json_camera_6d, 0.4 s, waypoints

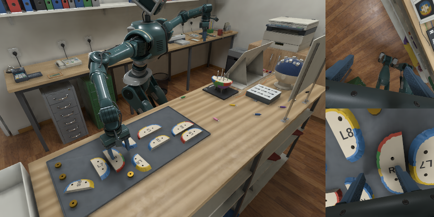R -189 192 816, 6 81 59, -78 40 -48, 66. L 329 -562 1472, 2 83 56, -12 55 -82, 110. Base. Camera 642, -2 -83 -56
{"right": {"position": [-0.189, 0.192, 0.816], "rotation": [0.622, 0.429, -0.655, -0.781, 0.403, -0.478], "gripper": 0.066}, "left": {"position": [0.329, -0.562, 1.472], "rotation": [0.992, 0.051, -0.112, -0.121, 0.553, -0.824], "gripper": 0.110}, "base": [0.000, 0.000, 0.000]}

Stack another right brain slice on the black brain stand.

{"right": {"position": [-0.190, 0.187, 0.810], "rotation": [0.624, 0.430, -0.653, -0.779, 0.408, -0.476], "gripper": 0.066}, "left": {"position": [0.329, -0.562, 1.472], "rotation": [0.991, 0.056, -0.118, -0.129, 0.555, -0.822], "gripper": 0.110}, "base": [0.000, 0.000, 0.000]}
